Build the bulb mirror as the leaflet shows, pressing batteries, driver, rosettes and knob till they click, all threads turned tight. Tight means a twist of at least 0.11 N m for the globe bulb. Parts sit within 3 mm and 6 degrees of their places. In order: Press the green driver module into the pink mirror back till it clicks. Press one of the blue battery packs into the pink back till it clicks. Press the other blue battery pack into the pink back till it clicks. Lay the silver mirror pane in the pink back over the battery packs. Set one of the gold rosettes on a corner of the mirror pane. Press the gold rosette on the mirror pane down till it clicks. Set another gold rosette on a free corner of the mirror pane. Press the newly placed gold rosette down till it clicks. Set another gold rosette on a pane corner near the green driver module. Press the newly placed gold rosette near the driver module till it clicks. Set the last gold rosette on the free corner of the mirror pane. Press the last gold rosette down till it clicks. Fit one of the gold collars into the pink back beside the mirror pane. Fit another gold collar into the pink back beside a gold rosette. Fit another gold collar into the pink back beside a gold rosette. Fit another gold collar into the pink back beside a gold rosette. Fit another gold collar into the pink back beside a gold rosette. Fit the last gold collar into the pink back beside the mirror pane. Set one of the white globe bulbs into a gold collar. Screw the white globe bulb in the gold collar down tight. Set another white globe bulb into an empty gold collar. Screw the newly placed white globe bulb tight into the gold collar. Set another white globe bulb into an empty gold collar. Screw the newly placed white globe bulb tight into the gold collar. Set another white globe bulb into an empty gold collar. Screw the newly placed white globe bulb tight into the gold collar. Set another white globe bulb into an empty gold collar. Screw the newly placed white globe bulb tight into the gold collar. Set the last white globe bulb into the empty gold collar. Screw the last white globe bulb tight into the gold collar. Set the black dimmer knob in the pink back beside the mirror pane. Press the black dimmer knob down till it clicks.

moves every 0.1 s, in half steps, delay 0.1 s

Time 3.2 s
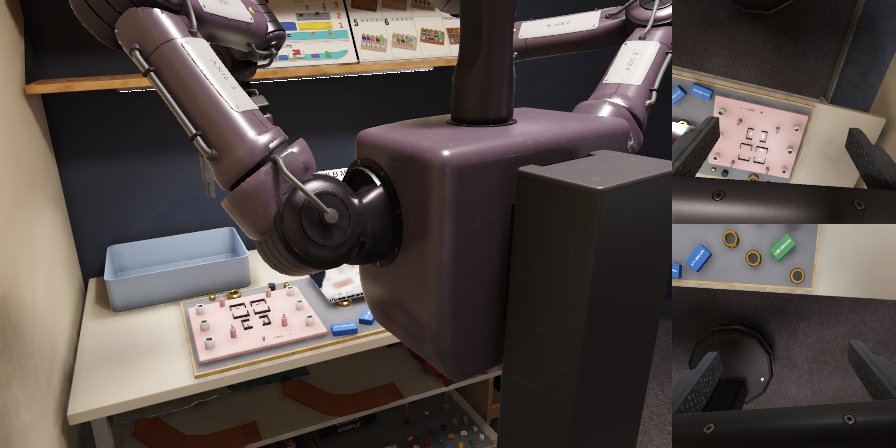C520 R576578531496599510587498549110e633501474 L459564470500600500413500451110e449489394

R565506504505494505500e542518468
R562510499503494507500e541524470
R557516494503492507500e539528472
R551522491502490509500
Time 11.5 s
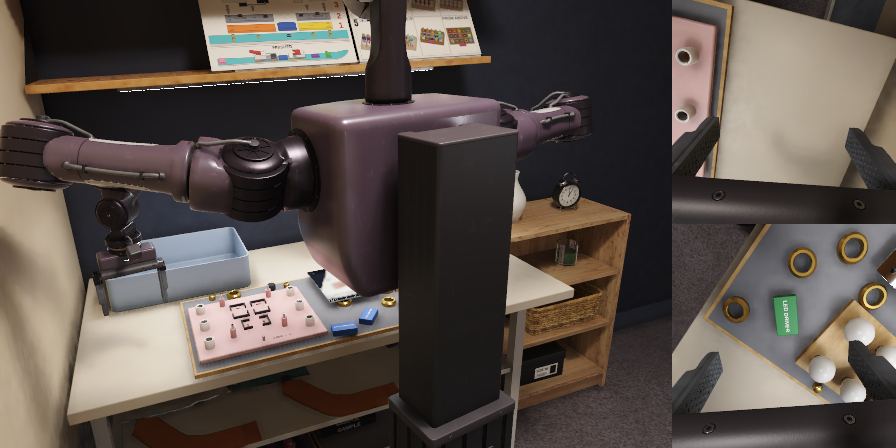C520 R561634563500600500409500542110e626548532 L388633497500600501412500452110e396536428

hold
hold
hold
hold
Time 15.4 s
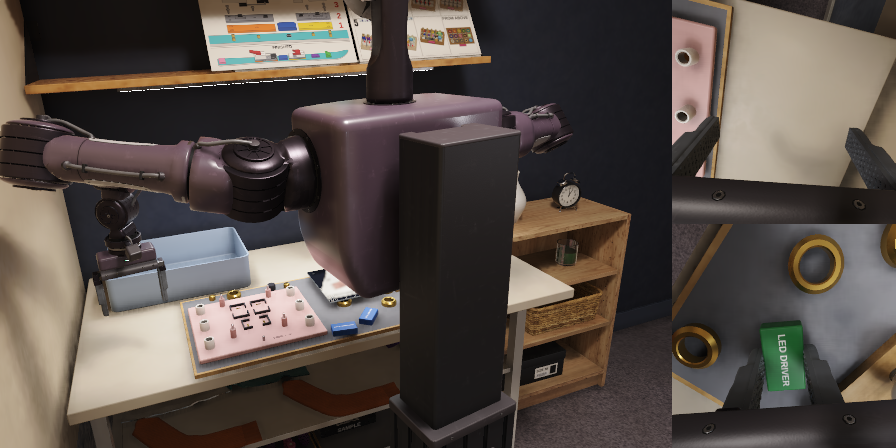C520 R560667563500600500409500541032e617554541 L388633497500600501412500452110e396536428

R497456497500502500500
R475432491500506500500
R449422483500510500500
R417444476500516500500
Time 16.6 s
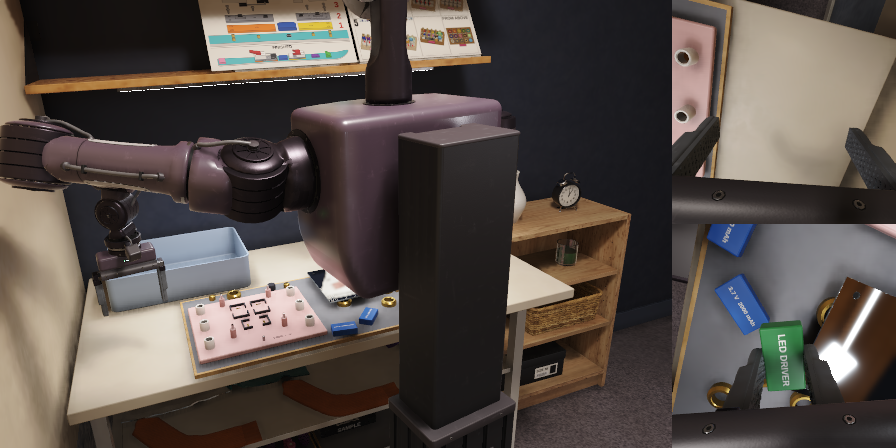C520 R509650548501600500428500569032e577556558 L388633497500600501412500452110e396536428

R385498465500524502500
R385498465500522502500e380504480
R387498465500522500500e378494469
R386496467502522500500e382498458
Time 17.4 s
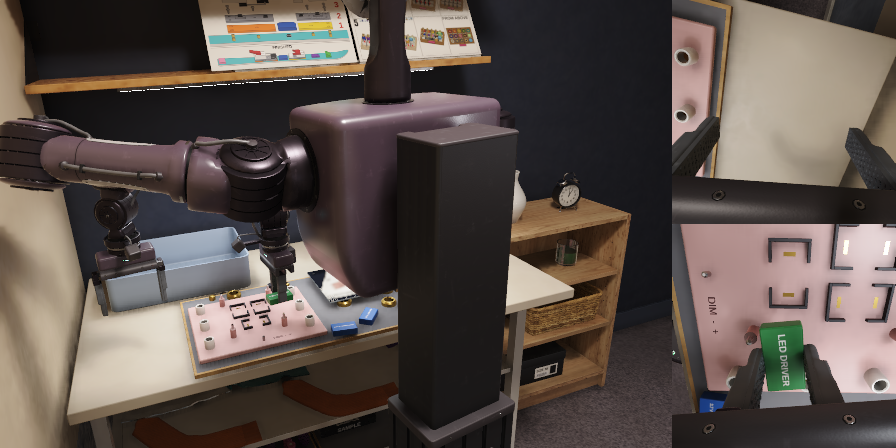C520 R457650533500600500456500590032e525554544 L388633497500600501412500452110e396536428

R458508487502510502500
R484508497
hold
hold
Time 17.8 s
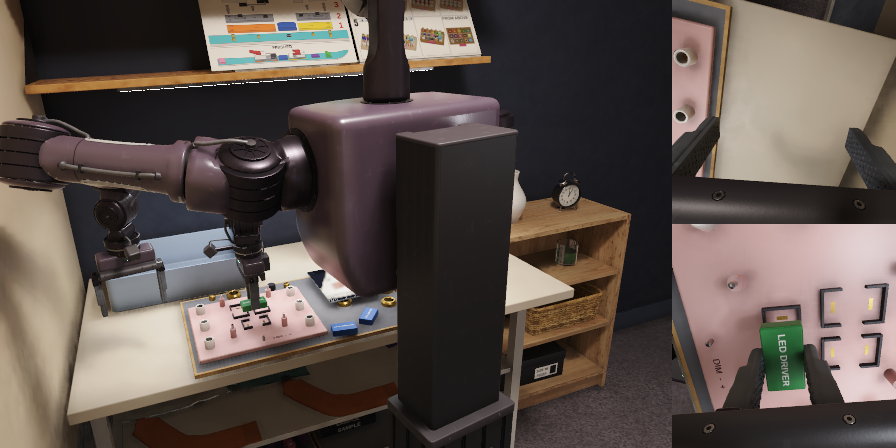C520 R445652529500600500464500593032e514556535 L388633497500600501412500452110e396536428

hold
hold
hold
hold
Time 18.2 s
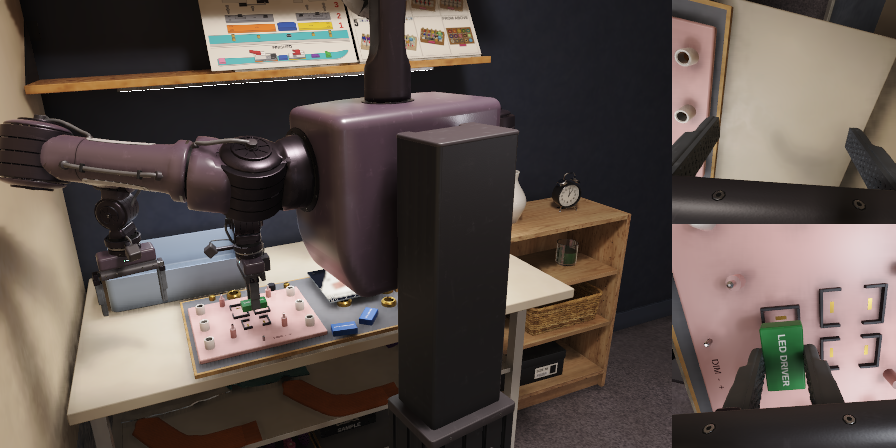C520 R445652529499600500464500593032e515556535 L388633497500600501412500452110e396536428

R506498499
hold
R504498499
hold
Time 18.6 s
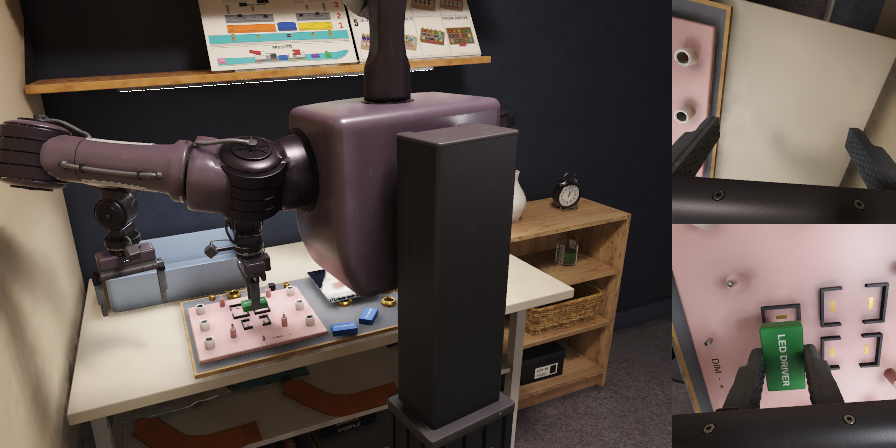C520 R445652529500600500464500593032e515556535 L388633497500600501412500452110e396536428

hold
R505514497497500497500
R505532497495500495500
R505538497497500495500
R505534497
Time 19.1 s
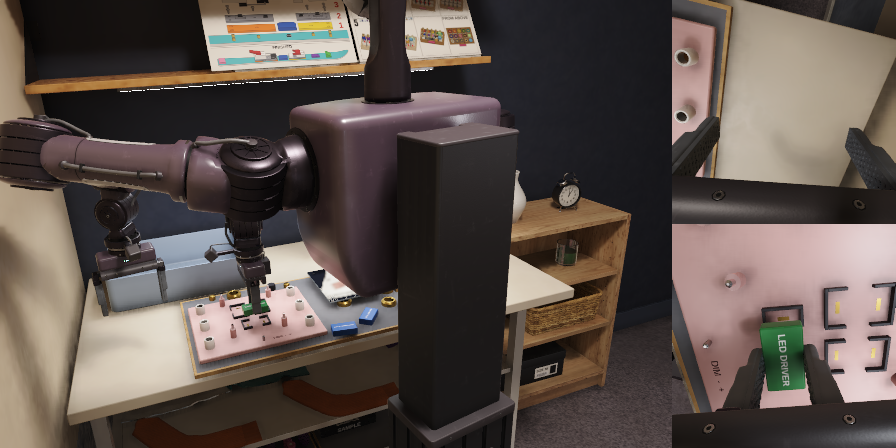C520 R446656529502600498464502593032e513558533 L388633497500600501412500452110e396536428

R505522497
R504510499500500500500
R504502499
R502500498
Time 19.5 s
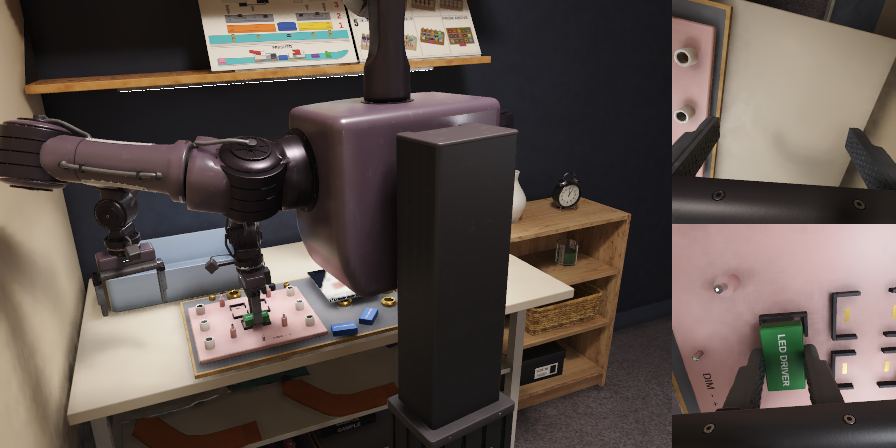C520 R446661529503600498464503593032e512562531 L388633497500600501412500452110e396536428

R502500500
R500500500
R500500502
hold
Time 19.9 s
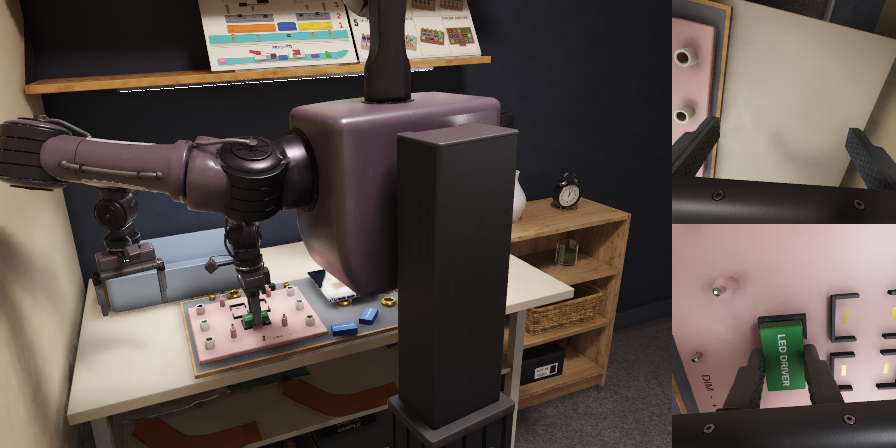C520 R445661529503600497464503593032e511562530 L388633497500600501412500452110e396536428

R498500500502500502500
R500500500503500505500
R500502498505500505500
R502504498503500505500
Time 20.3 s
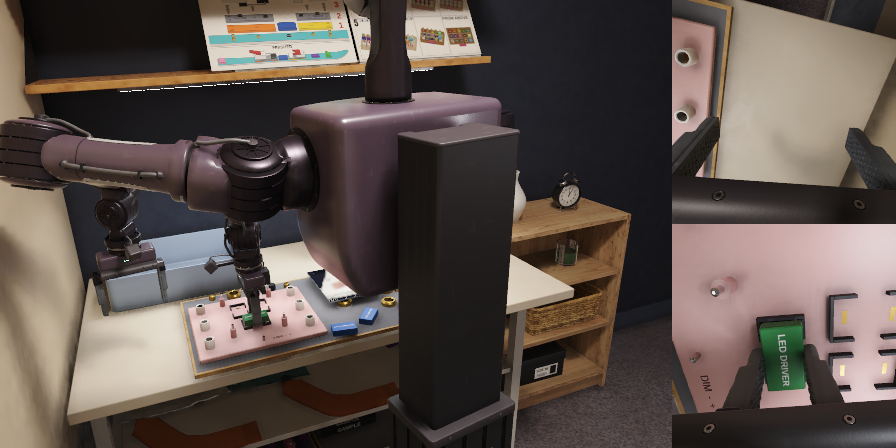C520 R445662529502600498464502593032e511562530 L388633497500600501412500452110e396536428

R502508498501500504500
R502516498
R502520498
R502526498
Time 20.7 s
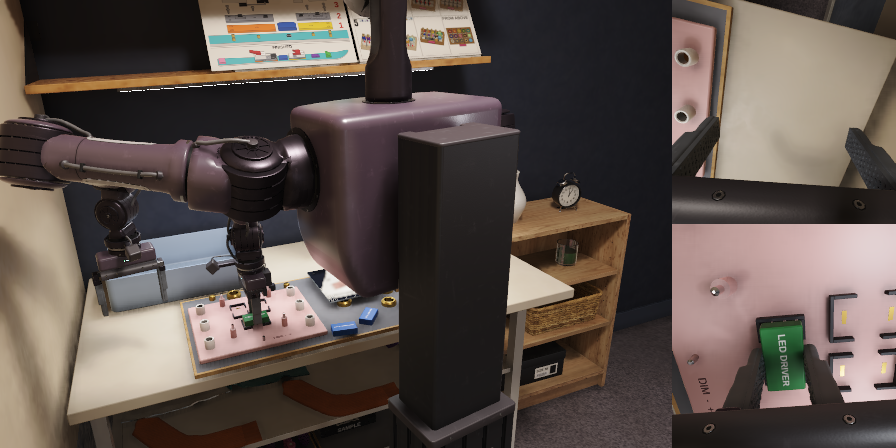C520 R445662529500600500464500593032e513562532 L388633497500600501412500452110e396536428

R502532498
R502534498
R502530498
hold
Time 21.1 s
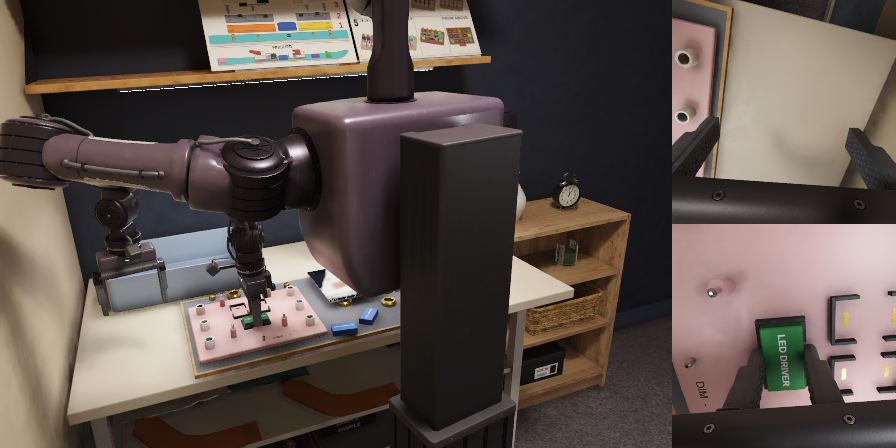C520 R445663529500600500464500593032e512563531 L389633496500600501412500452110e396535429

hold
R502514498
R502498498
R502494498
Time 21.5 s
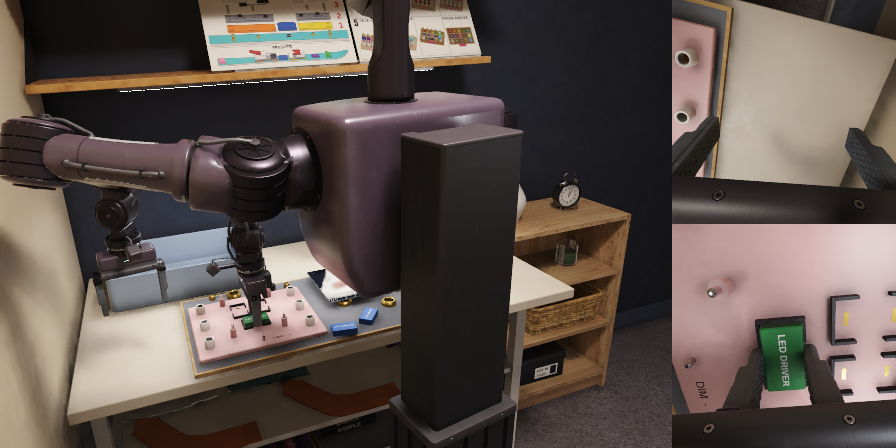C520 R445663529500600500464500593032e512563531 L388633497500600501412500452110e396536429

hold
hold
hold
R505494497500500500510
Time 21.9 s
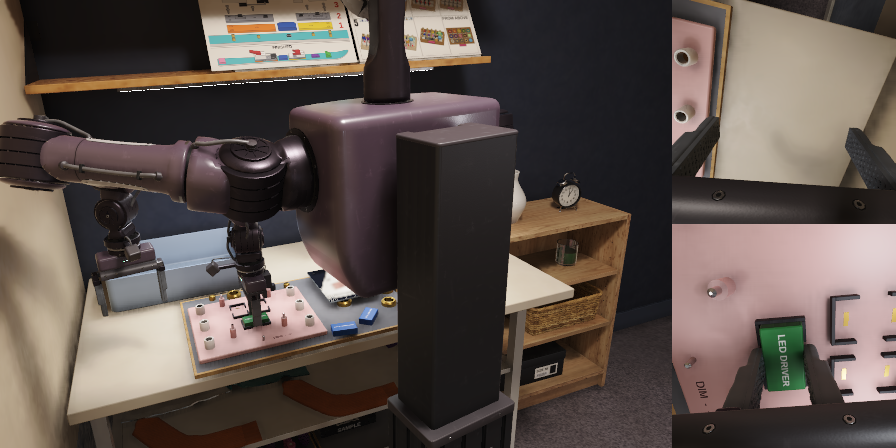C520 R445663529500600500464500593032e513563532 L388633497500600501412500452110e396536428

hold
hold
hold
hold
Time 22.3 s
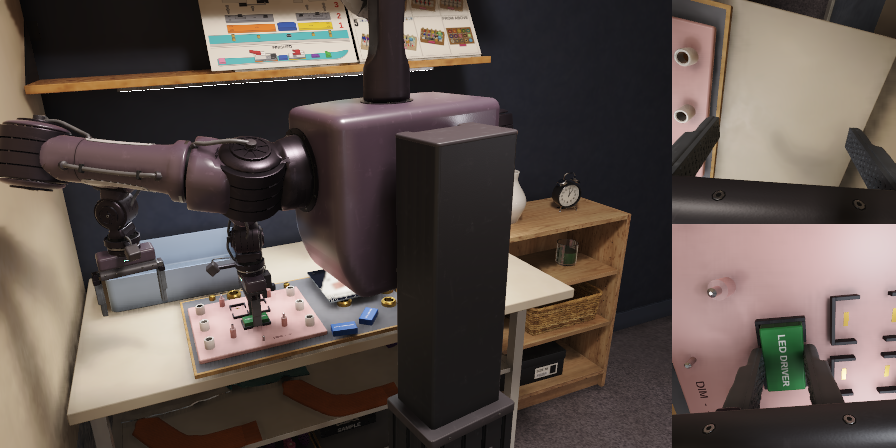C520 R445663529500600500464500593032e513563532 L388633497500600501412500452110e396536428

R504498499
R504498501
R505482503
R512462509 L506500501500502500500
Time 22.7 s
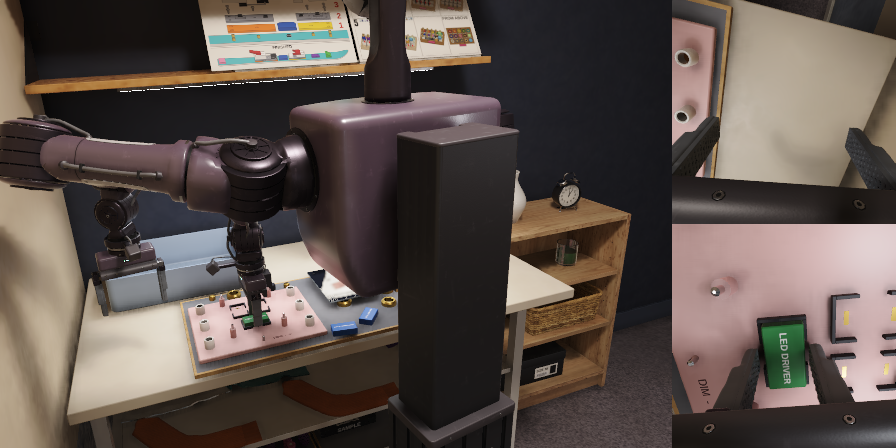C520 R445663529500600500464500593042e513563532 L388633497500600501412500452110e396536428

R541452529 L522502503500508500500
R569450552e560460562 L541506507500518500492
R585460570 L575512514500534500500e499514522
R592474575 L602518522500548502485
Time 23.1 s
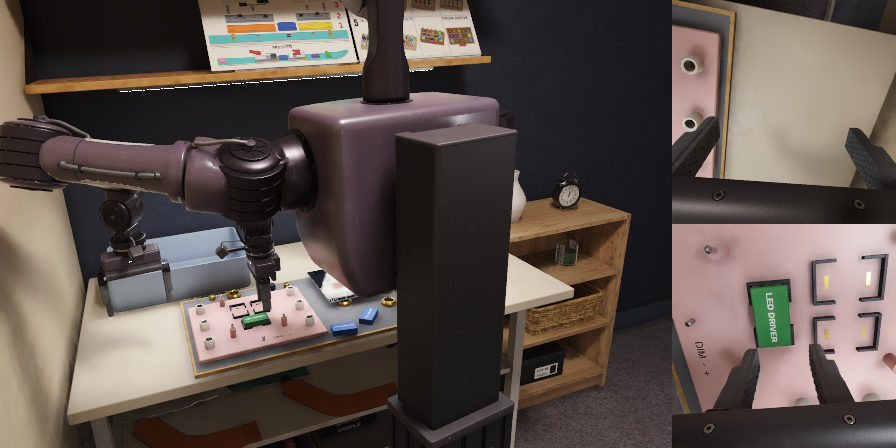C520 R453653536500600500464500593042e522556542 L392634498500600501409501458110e396536429

R594480576 L614522523500554502500
R592480575 L616524523500556500479
R593480573e579476532 L616524523500556498500
R593480573 L618524524500556500493
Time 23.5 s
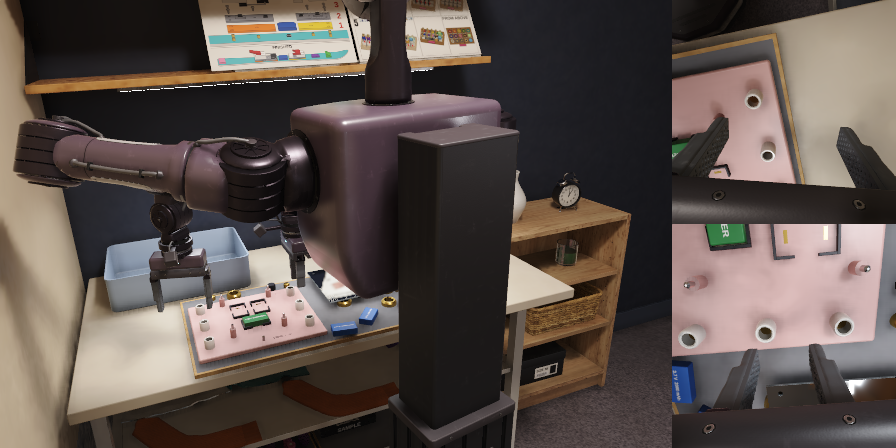C520 R473648553500600500464500593042e542551554 L416639503500600500400500497089e396537440

R594480576 L620524524500556500500
R594480576 L618524524500556500493e534506596
R592480575 L618522524500556500500e544504598
R592480575 L618522524500554500494e556510600
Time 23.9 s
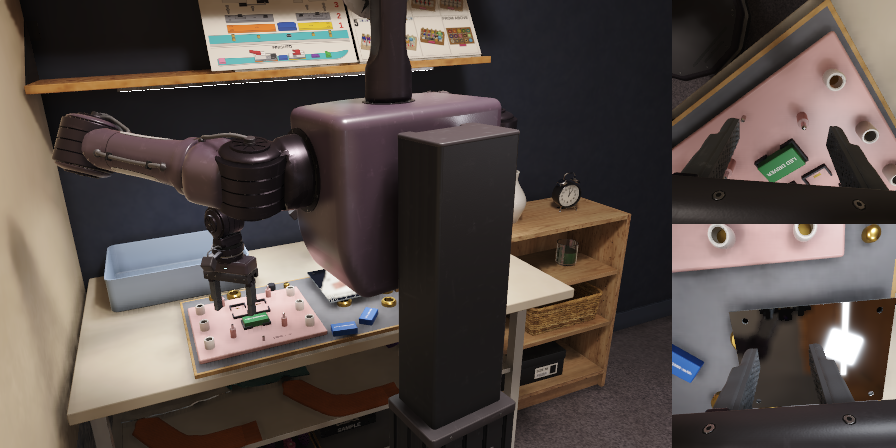C520 R493644570500600500464500593042e561546558 L442645509500600500408500540075e402538459

R593480573 L618524524500556498500e565516596
R585480570 L615524525500556498493e571520589
R565486551 L616524523500556500500e582522585
R540488533 L614522523502556500494e591518579
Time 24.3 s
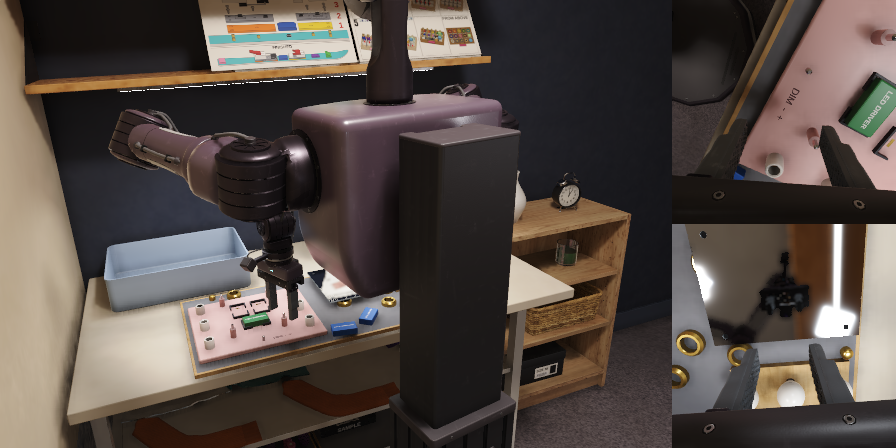C520 R513640587500600500464500593042e576543558 L468651515500600499433500574062e416541481

R520494512 L612524520502554500500e592522567
L604522521500550498500e592520555
R499498496 L577516515500538498500
L547508508502524500500
